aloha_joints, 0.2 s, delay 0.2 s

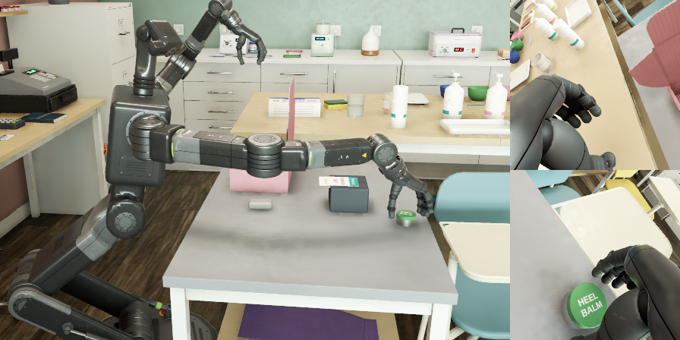R joints 97 35 -84 34 90 -54 -8, 742 -394 33, 0 0 -100, 100 10 0, 76, tips 15 1 124, 21 92 125, 4 92 125, -12 93 122, -27 94 107. L joints 130 60 -67 97 94 -105 30, 447 309 363, 0 0 -100, -99 17 0, 45, tips 15 -17 124, 21 -77 125, 4 -77 125, -12 -77 122, -27 -79 109. Torso joints 186. Base. Camera 35 -1712 651, 20 93 -32, 98 -21 -1
[2.270, 1.044, -1.164, 1.698, 1.643, -1.829, 0.530, 0.47, 0.015, -0.017, 0.124, 0.021, -0.077, 0.125, 0.004, -0.077, 0.125, -0.012, -0.077, 0.122, -0.027, -0.079, 0.109, 1.688, 0.612, -1.473, 0.601, 1.570, -0.939, -0.135, 0.79, 0.015, 0.001, 0.124, 0.021, 0.092, 0.125, 0.004, 0.092, 0.125, -0.012, 0.093, 0.122, -0.027, 0.094, 0.107, 0.186, 0.000, 0.000, 0.000]

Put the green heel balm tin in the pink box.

[2.270, 1.044, -1.164, 1.698, 1.644, -1.829, 0.530, 0.47, 0.015, -0.016, 0.124, 0.021, -0.078, 0.125, 0.004, -0.077, 0.125, -0.012, -0.077, 0.122, -0.028, -0.079, 0.110, 1.664, 0.615, -1.467, 0.608, 1.566, -0.918, -0.133, 0.79, 0.015, 0.001, 0.124, 0.021, 0.092, 0.125, 0.004, 0.092, 0.125, -0.013, 0.093, 0.122, -0.027, 0.094, 0.107, 0.186, 0.000, 0.000, 0.000]
